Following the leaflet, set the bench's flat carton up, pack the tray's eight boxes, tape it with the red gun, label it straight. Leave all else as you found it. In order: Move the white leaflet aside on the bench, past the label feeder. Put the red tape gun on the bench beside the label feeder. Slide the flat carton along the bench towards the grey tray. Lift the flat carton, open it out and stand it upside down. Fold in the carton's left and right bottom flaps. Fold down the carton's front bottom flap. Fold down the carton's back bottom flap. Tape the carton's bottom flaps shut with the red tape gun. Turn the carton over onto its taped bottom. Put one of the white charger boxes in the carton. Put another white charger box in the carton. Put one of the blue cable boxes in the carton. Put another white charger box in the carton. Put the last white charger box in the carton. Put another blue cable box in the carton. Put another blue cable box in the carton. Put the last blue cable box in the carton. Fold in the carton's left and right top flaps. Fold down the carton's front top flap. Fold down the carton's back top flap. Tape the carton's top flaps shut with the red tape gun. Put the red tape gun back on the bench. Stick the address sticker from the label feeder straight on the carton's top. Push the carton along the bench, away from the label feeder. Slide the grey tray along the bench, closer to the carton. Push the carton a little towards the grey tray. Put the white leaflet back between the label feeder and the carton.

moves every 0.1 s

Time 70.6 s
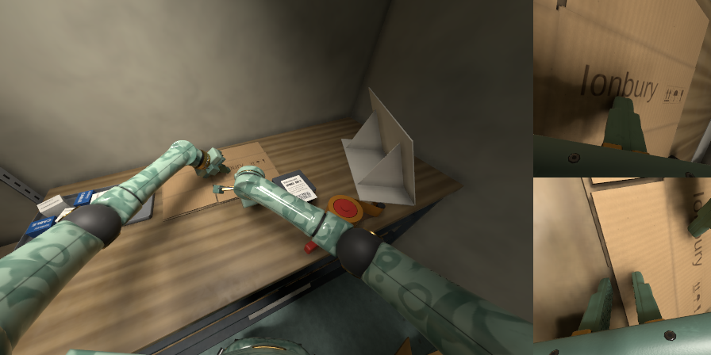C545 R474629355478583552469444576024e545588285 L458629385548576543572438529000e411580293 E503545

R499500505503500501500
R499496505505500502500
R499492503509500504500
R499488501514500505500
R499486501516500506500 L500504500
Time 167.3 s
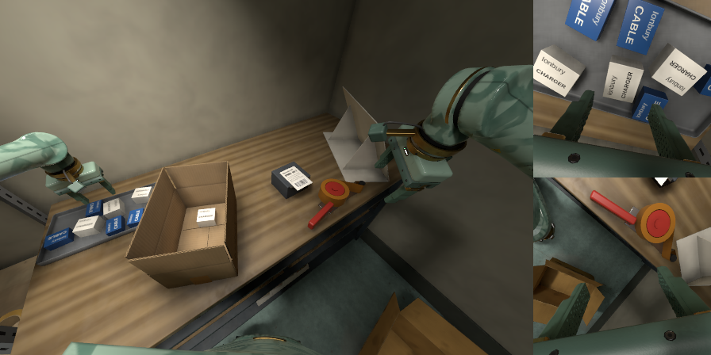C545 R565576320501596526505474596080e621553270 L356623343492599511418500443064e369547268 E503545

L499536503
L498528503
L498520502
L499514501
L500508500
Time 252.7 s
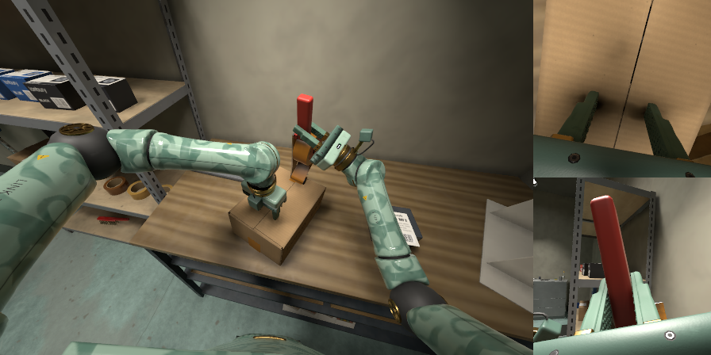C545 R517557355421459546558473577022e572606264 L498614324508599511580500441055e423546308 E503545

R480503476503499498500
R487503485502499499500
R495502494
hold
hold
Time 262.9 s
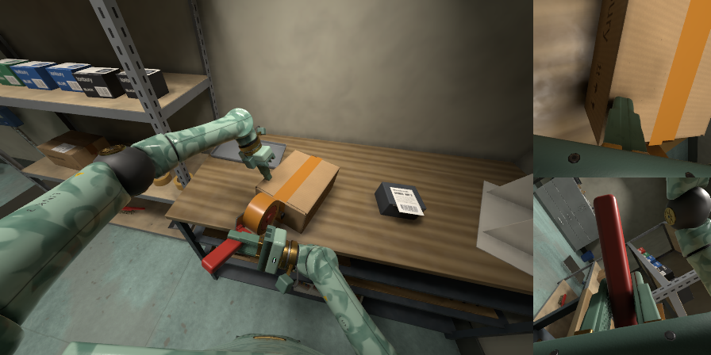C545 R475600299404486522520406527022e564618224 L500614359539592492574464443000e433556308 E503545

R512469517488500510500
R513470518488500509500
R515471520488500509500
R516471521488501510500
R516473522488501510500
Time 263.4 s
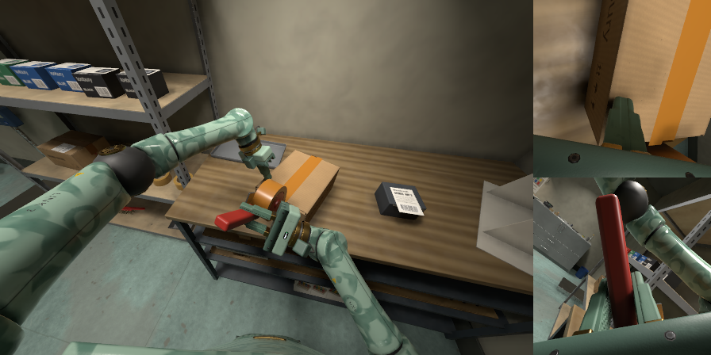C545 R482585309408473528538422550023e566618231 L500614359539592492574464443000e433556308 E503545

R517475523488500509500
R517477523489500509500
R515480521490501508500
R507486510494501506500
R497490497498500502500
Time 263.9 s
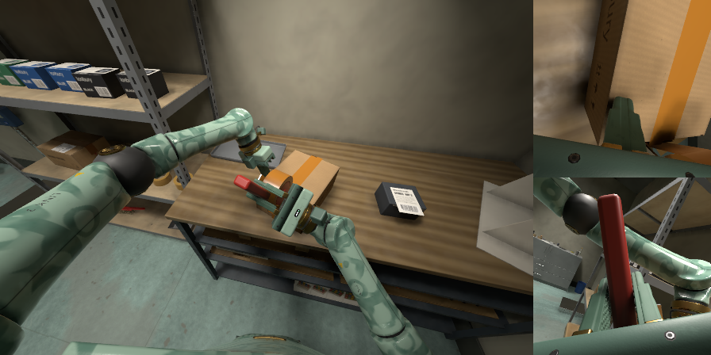C545 R488575317412466534548439563023e568617236 L500614359539592492574464443000e433556308 E503545

R489486487502500499500
R487480484503500498500
R492484489
hold
hold
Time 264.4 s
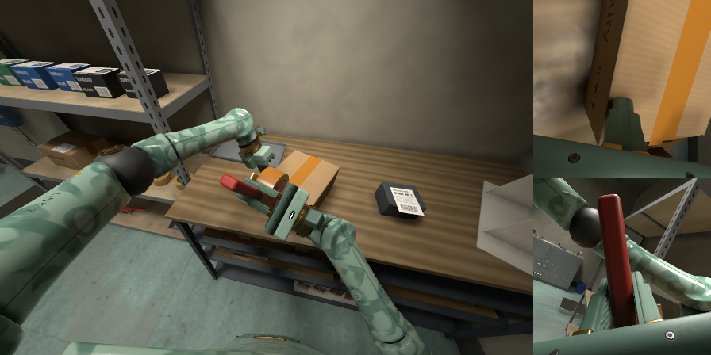C545 R484570312412467534547438562023e568617237 L500614359539592492574464443000e433556308 E503545

hold
hold
hold
R499500500
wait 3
R499485496500500500500 L500499500
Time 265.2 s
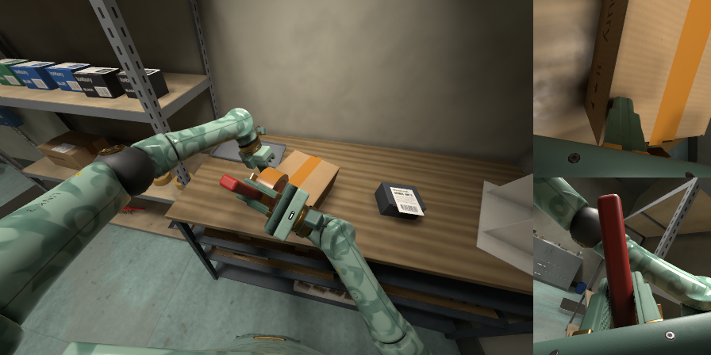C545 R484570312412467534547438562023e568617236 L500614359539592492574464443000e433556308 E503545

R501471494498501501500e501499507 L500490500
R519465502490503504500e507498506 L499480499501499500500
R541467513481504508500e513497503 L496472497
R555474521476506510500e516497501 L492471495502497501500
R559482525474509509500e513498501 L488472494502495502500
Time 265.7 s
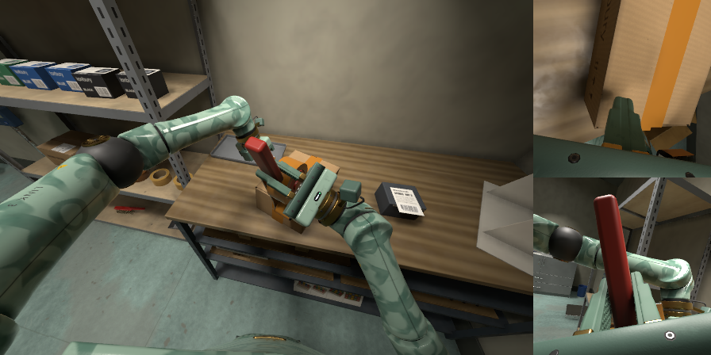C545 R498555315417469547556460573022e573616238 L498604358538592495576466444000e428551308 E503545

R560492528473511507500e512498502 L483476492503494503500
R560499529473513505500 L480479490504494503500
R561505529473515504500 L479480489504493503500
R562510528474516502500e523491510 L479480489504492503500
R563516527474517501500e527488511 L479481489504492503500
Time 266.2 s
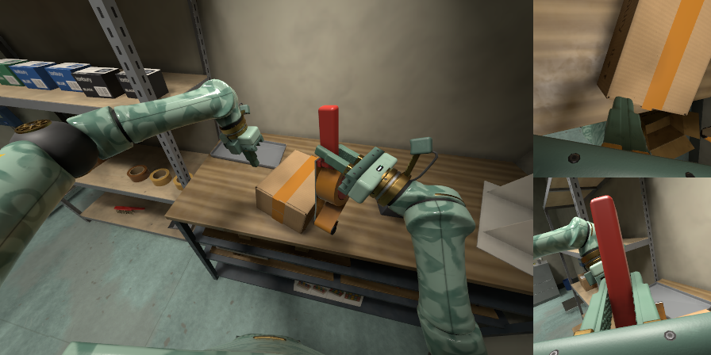C545 R530556330434493575575502567022e583612241 L488593353533594506584474452000e413542305 E503545

R563519524474517499500e531485511 L478481489504493503500
R564522521475519498500e533482510 L478481489504493503500
R565523519476520498500e534480509 L478480489503493504500
R566524516476521497500e533477509 L478481489503492504500
R567523514476521497500e533474509 L478480490504492503500
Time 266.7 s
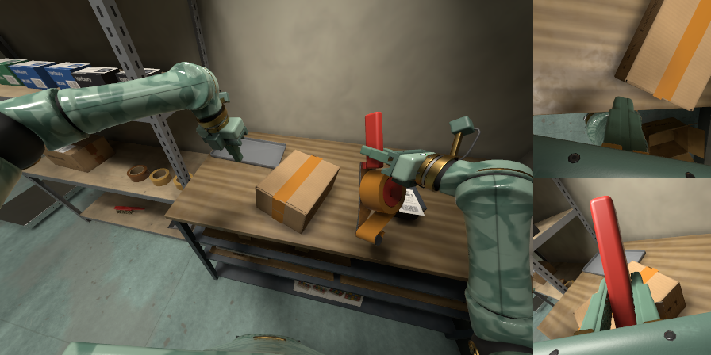C545 R564568341462532587592524532022e600603245 L477582348526595518591482463000e401534300 E503545

R567522510477522497500e531473508 L478480490504493503500
R568522506478523497500e529473507 L478480489504493504500
R569521503479523496500e527472507 L478481489504492504500
R569519500479523497500e524471508 L478481489504492503500
R570517497480524498500e521471509 L478480489504493503500
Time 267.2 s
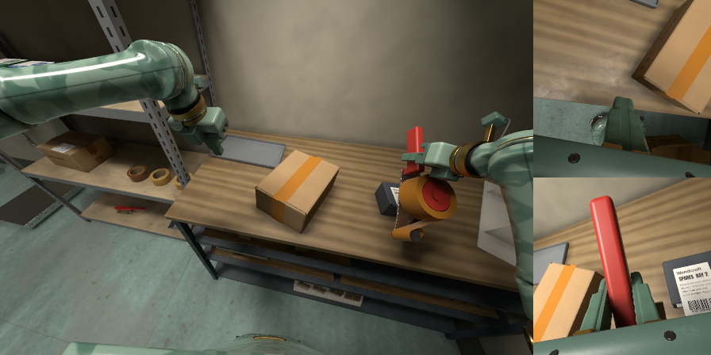C545 R595578344494562578596524489022e613590248 L467573343518594528596489473000e392526293 E503545

R569515495480525498500e518471510 L477480488504493503500
R569512492481525499500e516472511 L477480488504492504500
R569510488482525499500e513473512 L478480489504492504500
R569508486483525500500e509476514 L478480489504492503500
R566506485484525501500 L479481489504493503500
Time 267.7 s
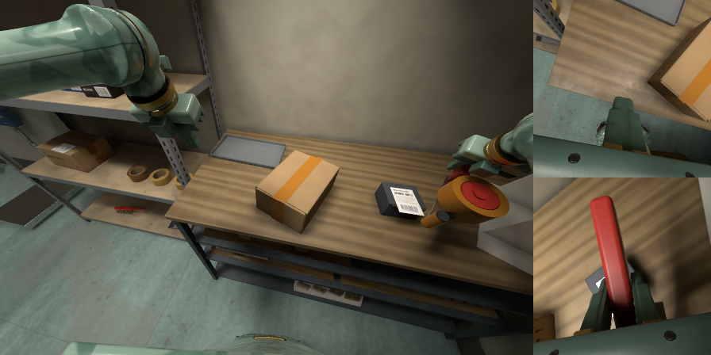C545 R634586341526585547579510439022e621578253 L454562337508592538599497488000e384520285 E503545

R554504486487521501500 L482484491503494503500
R538503489490515500500 L487489494502495502500
R520502493494508500500 L493494497
R506500496
L499499499
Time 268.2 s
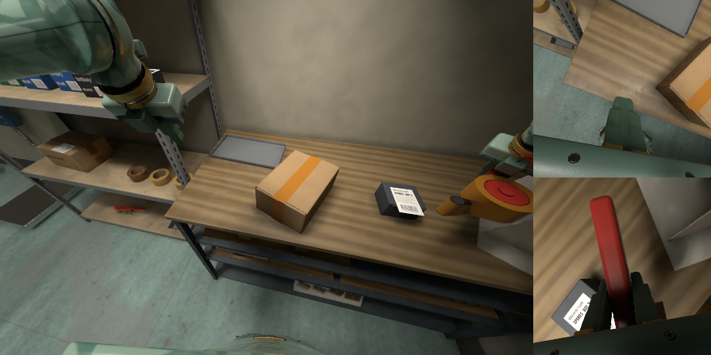C545 R652588337534590528562501422022e622572258 L448557334502591542600500495000e382517281 E503545

R500499498498500501500
R500499499
R499499499498500501500
R499499499498500501500
L499500499
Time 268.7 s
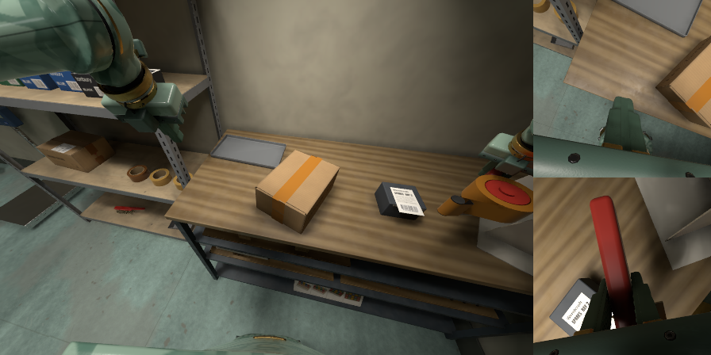C545 R652588337534590526562499422022e621571259 L448557334502591542600500495000e382517281 E503545

hold
hold
R499499499499500501500
hold
L499500499
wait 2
L499499499
hold
B501499501
B504496505
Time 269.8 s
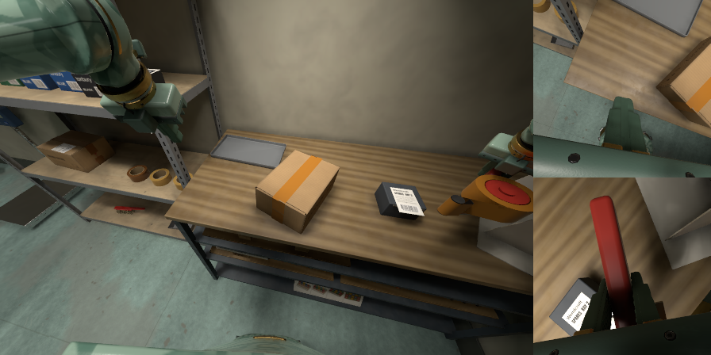C545 R652588337534590526562499422022e621571259 L448557334502591542600500495000e382517281 E503545

B509491510
B514485516
B518481521
B521478524
B524475527
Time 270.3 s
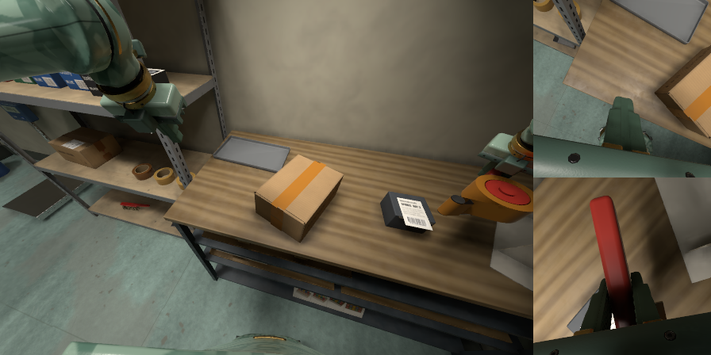C545 R652588337534590526562499422022e621571259 L448557334502591542600500495000e381517281 E503545

R499498499499500501500 B527472530
B528471531
B528472531
R499498499 B527473530
B525474529
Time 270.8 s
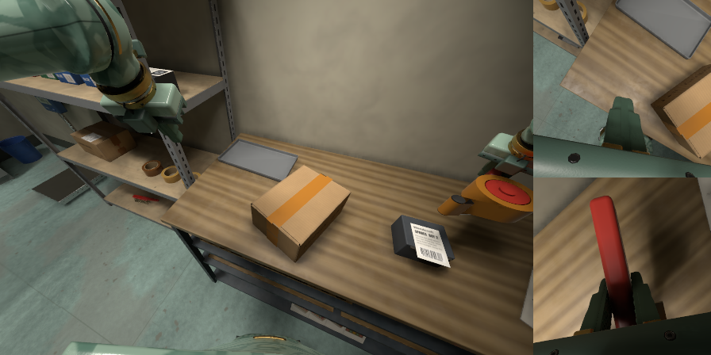C545 R652588337533591526562499422022e621571259 L448557334502591542600500495000e381517281 E503545

B522476526
B519480521
B515485516
B510489512
B505494507
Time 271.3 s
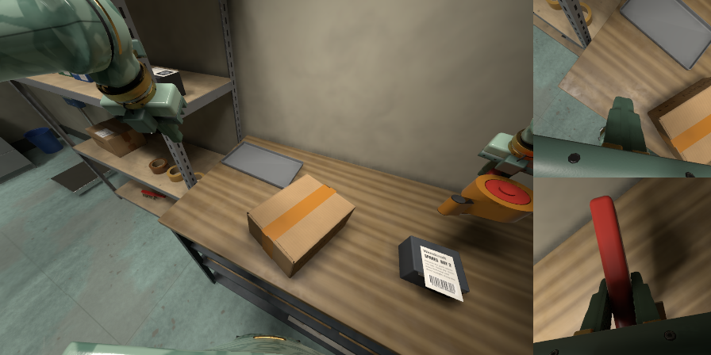C545 R652588337533591526562499422022e621571259 L448557334502591542600500495000e381517280 E503545

hold
hold
hold
hold
hold
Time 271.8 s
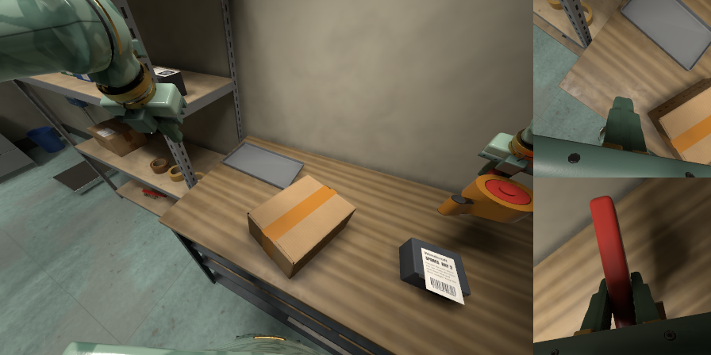C545 R652588337534591526562499422022e621571259 L448557334502591542600500495000e382517281 E503545

hold
hold
R499499499 L499500499
R499504500e503502499 L500506500e500505501
R499513500e506508497 L500514500e500514503
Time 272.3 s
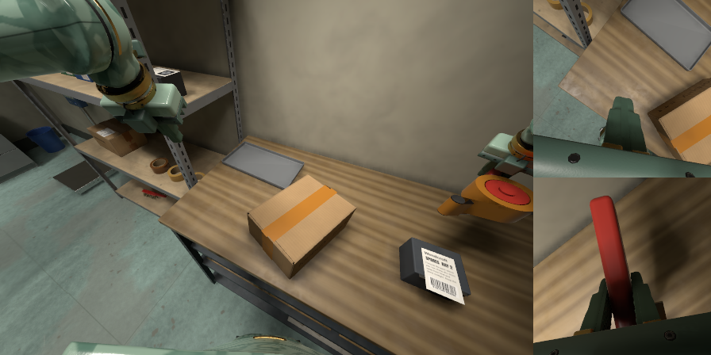C545 R652588337534591526562500422022e622571259 L448557334502591542600500495000e382517281 E503545

R500521500e508514496 L500522500e499521504
R500525500e508516495 L499526501e498525504
R500526499e508516494 L499527500e498525504
R499523499e508514495 L500523499e499523504
R499521498e509512496 L500522499e499522504
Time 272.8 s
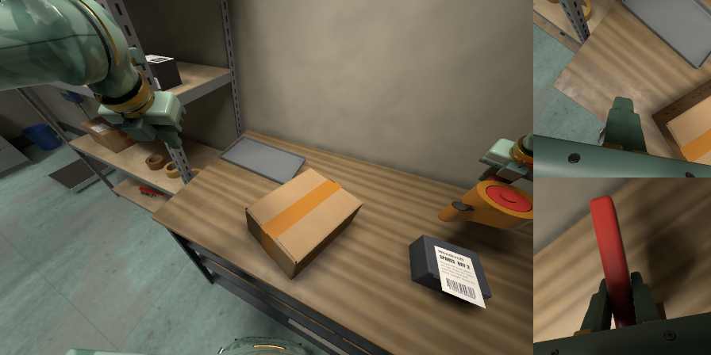C545 R651590334534590526562500421022e626567252 L448559331502591542600500495000e380518279 E503545

R500518498e509510496 L499520499e499521504
R499513499e509507496 L499515499e499519503
R499504498e507500496 L499506498
Re504496497
L500498498
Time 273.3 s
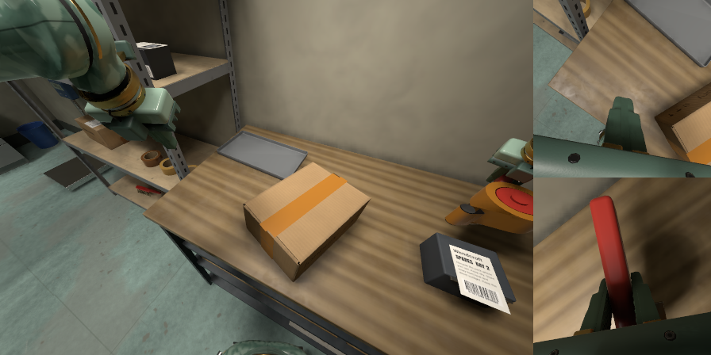C545 R651587330534590526562500422022e630561247 L448556327502591542600500495000e380516276 E503545

hold
hold
R515502496
R531504491499501501500
R547507487499502501500
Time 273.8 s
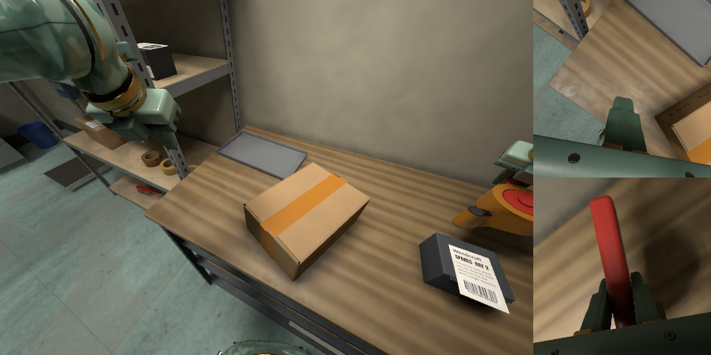C545 R658589329533591526562500421022e630561246 L448556327502591542600500495000e380517277 E503545

R556509485
R562509484499502500500
R561510483500503500500
R557515484500503500500
R549522485499503500500
